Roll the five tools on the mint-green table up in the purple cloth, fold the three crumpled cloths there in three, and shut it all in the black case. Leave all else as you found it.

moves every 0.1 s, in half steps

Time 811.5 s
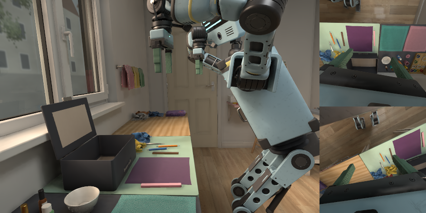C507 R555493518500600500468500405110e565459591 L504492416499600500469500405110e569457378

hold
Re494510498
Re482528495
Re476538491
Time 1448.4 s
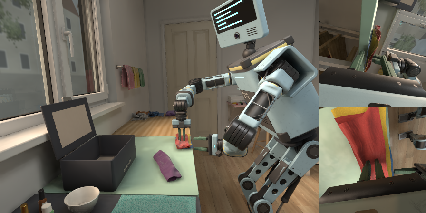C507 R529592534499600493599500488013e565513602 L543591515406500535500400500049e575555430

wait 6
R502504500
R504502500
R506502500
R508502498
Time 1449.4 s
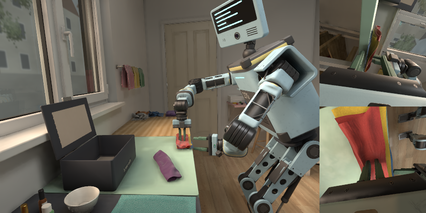C507 R530592534499600493599500488013e565513602 L543591515406500535500400500049e575555430

R510504498
R510502500
R512502500
R512502500
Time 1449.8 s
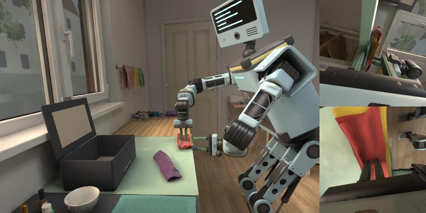C507 R531592534499600493599500488013e565513603 L543591515406500535500400500049e575555430

R510504500
R510502500
R510502500
R508504500
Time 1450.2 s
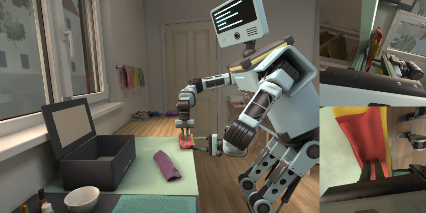C507 R534592534499600493599500488013e565513604 L543591515406500535500400500049e575555430

hold
R502502500
R502502500
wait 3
L500500500500500500505
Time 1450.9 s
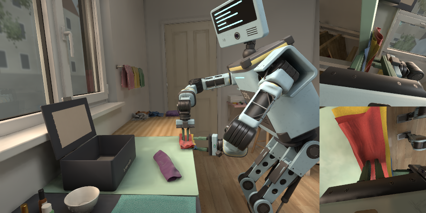C507 R534593534499600493599500488013e565513604 L543591515406500535500400500049e575555430

L500502500
hold
hold
L500500500500500500508
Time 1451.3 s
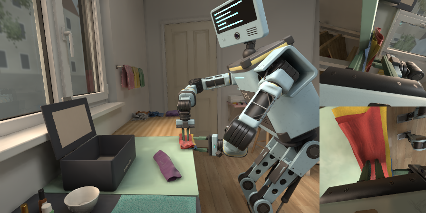C507 R534593534499600493599500488013e565513604 L543591515406500535500400500054e575555430

L500502502
L500504502
hold
L500502502
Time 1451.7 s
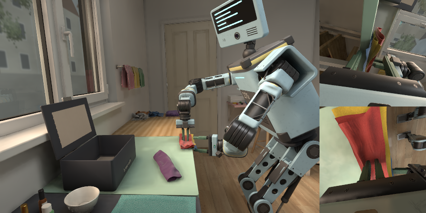C507 R534593534499600493599500488013e565513604 L543591515406500535500400500062e575555430

hold
L498500500500500500503
hold
hold
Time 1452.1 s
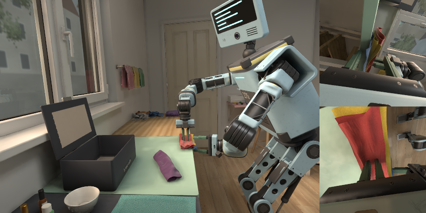C507 R534593534499600493599500488013e565513604 L543592515406500535500400500065e575556430

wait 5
R502504498
R504502498
R508502500
R510504500
R510504498
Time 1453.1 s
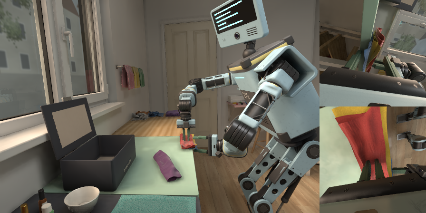C507 R536593534499600493599500488013e565513604 L543591515406500535500400500065e575555430

R510502498
R512502500
R512502500
R510502500
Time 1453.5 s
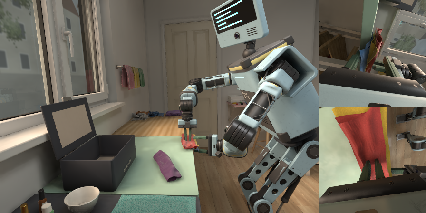C507 R538593533499600493599500488013e566513605 L543592515406500535500400500065e575555430

R508504500
hold
R504502500
hold
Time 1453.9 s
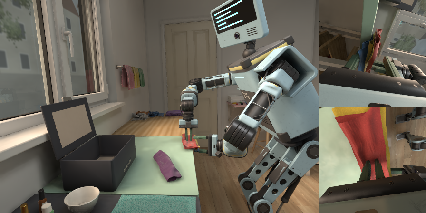C507 R539593533499600493599500488013e566513605 L543591515406500535500400500065e575555430

hold
hold
hold
L500500500500500500496
hold
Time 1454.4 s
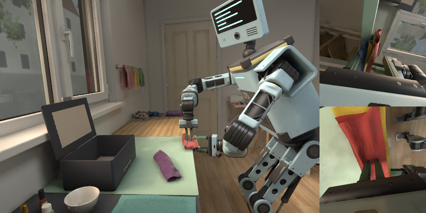C507 R539593533499600493599500488013e566513605 L543591515406500535500400500061e575555430

hold
hold
L502500500500500500492
hold
hold
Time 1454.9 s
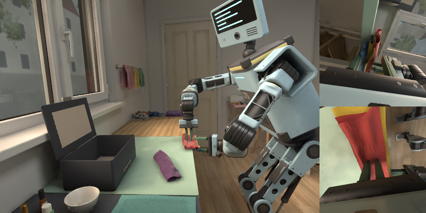C507 R539593533499600493599500488013e566513605 L544591515406500535500400500053e575556430

hold
L500500500500500500492
hold
hold
hold
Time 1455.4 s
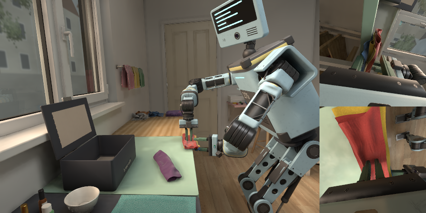C507 R539593533499600493599500488013e566513605 L544591515406500535500400500045e575556430

L500500500500500500494
hold
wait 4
L500500500500500500497
hold
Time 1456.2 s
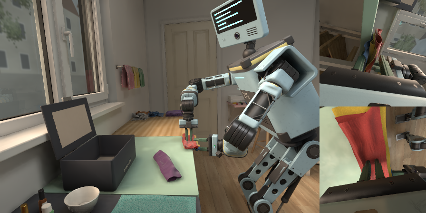C507 R539593533499600493599500488013e566513605 L544591515406500535500400500036e575556430

hold
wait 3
L498500500
L496500500
L494500500
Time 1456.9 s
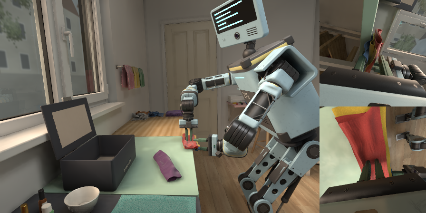C507 R539593533499600493599500488013e566513605 L543591515406500535500400500036e575556430

L494500500
hold
hold
hold
L500500500500500500497
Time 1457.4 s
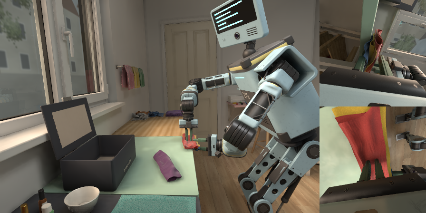C507 R539593533499600493599500488013e566513605 L543591515406500535500400500036e575555430

hold
L500500500500500500497
hold
L500500500500500500497
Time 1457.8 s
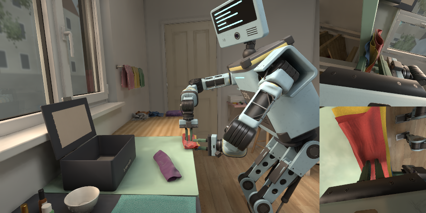C507 R539593533499600493599500488013e566513605 L543591515406500535500400500028e575555430

hold
L500500500500500500497
hold
L500500500500500500497
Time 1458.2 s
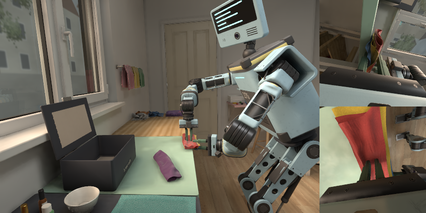C507 R539593533499600493599500488013e566513605 L543591515406500535500400500022e575555430

hold
L500500500500500500497
hold
L498500500500500500497
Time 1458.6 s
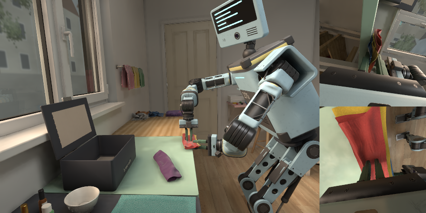C507 R539593533499600493599500488013e566513605 L543591515406500535500400500017e575555430

hold
L500500500500500500497
hold
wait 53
R500486502
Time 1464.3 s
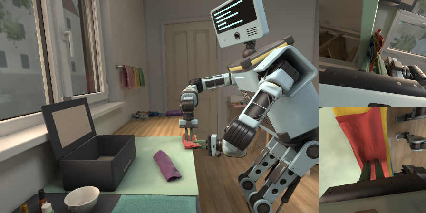C507 R539593533499600493599500488013e566513605 L543591515406500535500400500016e575555430

R500470502
R502454504498500500500
R506450508496500502504
R506460512496500512500
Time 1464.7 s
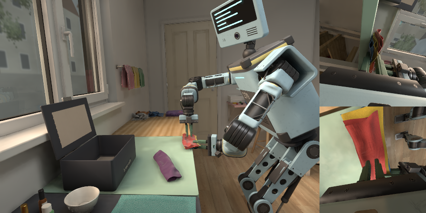C507 R540586534499600492599500488013e566509608 L543591515406500535500400500016e575555430

R509476514497498520509
R515486515497498528500
R519488517497498532505e511480532
R525490521497498532500e513484534
